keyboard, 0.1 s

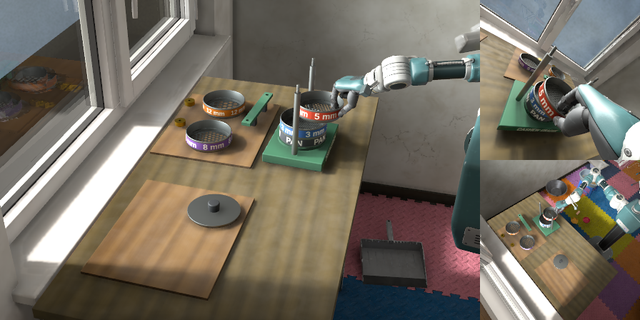R 279 895 1660, -19 96 18, -73 -26 63, 0, tips 15 39 123, 24 51 125, 6 51 125, -10 43 56, -22 41 51. Base. Camera 1052, 0 54 84, 100 0 0

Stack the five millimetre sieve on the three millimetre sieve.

> a11 f2 w4 l1
